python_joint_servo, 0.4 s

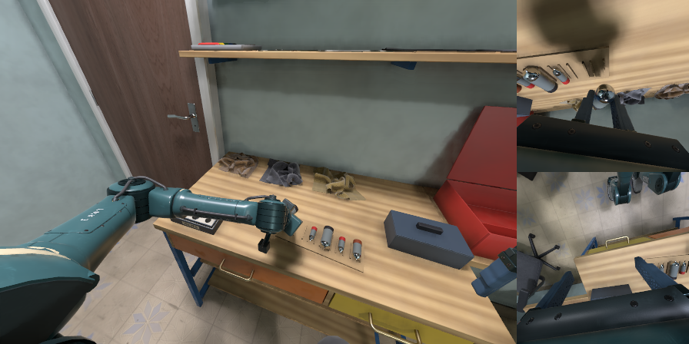R joints 101 75 -89 122 99 -98 48, 362 -316 997, 0 0 -100, 0 100 0, 110. L joints 66 34 -87 113 23 -77 59, 521 86 869, 71 -6 -70, 33 91 26, 30. Torso joints 365. Base. Head 20 34. Camera 112 30 1311, 77 28 -57, 34 -94 0
right.servo_j([1.769, 1.306, -1.560, 2.131, 1.723, -1.714, 0.836])
right.gripper.move(0.110)
left.servo_j([1.156, 0.602, -1.520, 1.971, 0.406, -1.342, 1.023])
left.gripper.move(0.030)
torso.move(0.365)
base.move(0.000, 0.000, 0.000)
head.move(0.351, 0.600)

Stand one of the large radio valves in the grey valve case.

right.servo_j([1.768, 1.306, -1.561, 2.131, 1.722, -1.713, 0.836])
left.servo_j([1.262, 0.741, -1.593, 2.049, 0.479, -1.273, 0.725])
left.gripper.move(0.027)
